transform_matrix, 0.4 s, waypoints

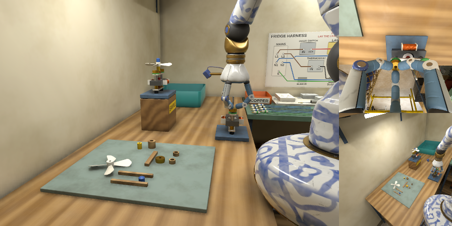R 324 -269 106, 0 0 -100, -34 -94 0, 14, tips 0 -15 132, 13 7 132, -13 7 132. Base. Camera 211 558 290, 37 -90 -24, -92 -38 -1
matrix: 0.939 -0.344 0.004 0.324 -0.344 -0.939 0.000 -0.269 0.004 -0.001 -1.000 0.106; gripper: 0.014; thumb: 0.000 -0.015 0.132; index: 0.013 0.007 0.132; middle: -0.013 0.007 0.132
base: 0.000 0.000 0.000

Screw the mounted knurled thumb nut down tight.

matrix: 0.891 0.453 0.006 0.324 0.453 -0.891 -0.005 -0.269 0.003 0.007 -1.000 0.112; gripper: 0.015; thumb: 0.000 -0.016 0.133; index: 0.014 0.008 0.133; middle: -0.014 0.008 0.133
